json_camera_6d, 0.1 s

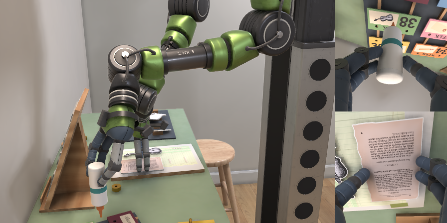R -80 150 1121, 2 94 33, 15 33 -93, 64, tips 0 -39 145, 12 42 147, -12 42 147. L -141 130 754, -37 92 11, 47 28 -83, 25, tips 0 22 145, 12 -19 146, -12 -21 146. Base. Camera 540, -2 -94 -33
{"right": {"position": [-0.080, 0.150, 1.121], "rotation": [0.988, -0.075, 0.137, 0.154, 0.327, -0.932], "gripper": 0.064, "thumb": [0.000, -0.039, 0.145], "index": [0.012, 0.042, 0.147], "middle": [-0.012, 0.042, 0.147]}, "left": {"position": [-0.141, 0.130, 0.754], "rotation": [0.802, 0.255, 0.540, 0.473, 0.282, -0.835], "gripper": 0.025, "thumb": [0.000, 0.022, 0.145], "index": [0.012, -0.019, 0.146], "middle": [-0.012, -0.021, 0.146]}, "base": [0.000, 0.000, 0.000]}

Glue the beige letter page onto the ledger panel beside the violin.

{"right": {"position": [-0.080, 0.149, 1.120], "rotation": [0.988, -0.075, 0.137, 0.154, 0.327, -0.932], "gripper": 0.049, "thumb": [0.000, -0.035, 0.145], "index": [0.012, 0.038, 0.147], "middle": [-0.012, 0.038, 0.147]}, "left": {"position": [-0.142, 0.130, 0.754], "rotation": [0.802, 0.255, 0.540, 0.473, 0.281, -0.835], "gripper": 0.010, "thumb": [0.000, 0.007, 0.140], "index": [0.012, -0.007, 0.142], "middle": [-0.012, -0.007, 0.142]}, "base": [0.000, 0.000, 0.000]}
